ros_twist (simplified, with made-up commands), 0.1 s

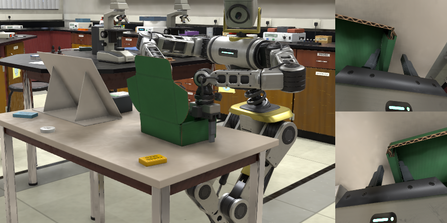R 433 -15 21, 1 -5 -100, -6 100 -5, 43. L 419 247 21, 0 6 -100, -6 100 6, 58. Base. Camera 1382 1453 454, -54 -81 -22, -83 55 1

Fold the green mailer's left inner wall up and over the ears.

right_twist: {linear: {x: 0.005, y: -0.037, z: -0.015}, angular: {x: 0.00, y: 0.00, z: 0.00}}
right_gripper: {position: 0.042}
left_twist: {linear: {x: 0.001, y: 0.003, z: -0.012}, angular: {x: 0.00, y: 0.00, z: 0.00}}
left_gripper: {position: 0.042}
cmd_vel: {linear: {x: 0.000, y: 0.000}, angular: {z: 0.00}}
